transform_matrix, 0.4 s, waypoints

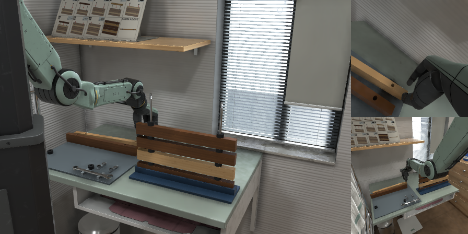R 548 -492 820, 0 -1 -100, 73 -68 1, 12, tips 19 34 148, 21 78 150, 8 52 89, -13 48 80. Base. Camera -745 -152 1342, 89 -33 -31, -34 -94 1
matrix: 0.684 0.730 0.003 0.548 0.730 -0.684 -0.005 -0.492 -0.002 0.006 -1.000 0.820; gripper: 0.012; thumb: 0.019 0.034 0.148; index: 0.021 0.078 0.150; middle: 0.008 0.052 0.089; ring: -0.013 0.048 0.080
base: 0.000 0.000 0.000

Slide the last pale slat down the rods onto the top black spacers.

matrix: 0.678 0.735 -0.026 0.600 0.736 -0.677 0.022 -0.432 -0.001 -0.034 -0.999 0.831; gripper: 0.000; thumb: 0.020 0.046 0.145; index: 0.022 0.065 0.146; middle: 0.008 0.052 0.085; ring: -0.013 0.049 0.075
base: 0.000 0.000 -0.001
